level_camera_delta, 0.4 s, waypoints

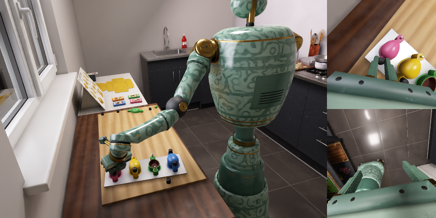R 568 591 1631, 0 100 0, 96 0 27, 110. L -249 616 786, -32 87 38, 76 0 64, 18. Base. Camera 695, -3 40 91, 100 6 0

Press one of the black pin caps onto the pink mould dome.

R500500500 L500515499500500500490 B500500500
